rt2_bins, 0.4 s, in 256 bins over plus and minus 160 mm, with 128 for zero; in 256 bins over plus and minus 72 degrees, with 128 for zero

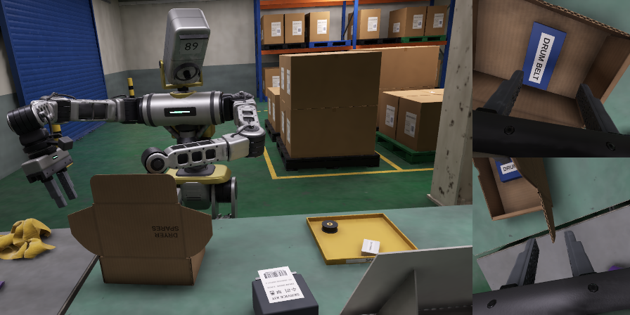R 581 -182 254, -2 26 -96, 100 -1 -3, 35. L 503 28 116, 0 -1 -100, -9 100 -1, 70. Base. Camera 1313 336 587, -95 -11 -30, -10 99 -5

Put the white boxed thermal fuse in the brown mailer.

0 128 128 128 128 128 128 174 114 219 132 127 132 179 93 128 128 128
